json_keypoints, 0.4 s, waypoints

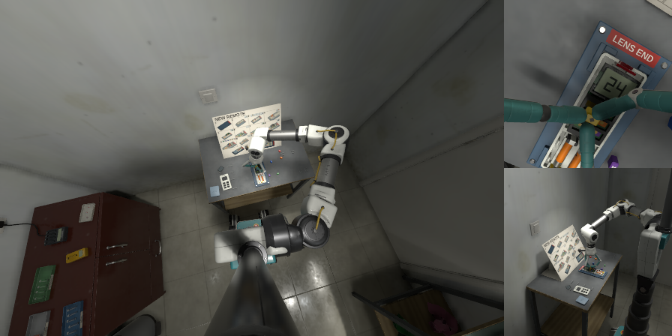R 445 -90 29, 0 0 -100, 8 -100 0, 8, tips 0 -8 166, 10 5 167, -10 5 167. Base. Camera 48 -14 1072, 36 -5 -93, -14 -99 0
{"arm": {"points": [444.6, -90.8, 148.9, 443.7, -76.5, 28.9, 446.0, -104.5, 28.8], "thumb": [0.0, -8.2, 166.2], "index": [10.3, 5.2, 167.5], "middle": [-10.4, 5.1, 167.4]}, "base": [0.0, 0.0, 0.000]}

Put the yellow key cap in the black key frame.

{"arm": {"points": [444.9, -90.6, 140.5, 444.4, -78.1, 20.5, 445.7, -102.3, 20.4], "thumb": [0.0, -8.3, 166.3], "index": [7.4, 4.8, 166.3], "middle": [-7.5, 4.8, 166.3]}}
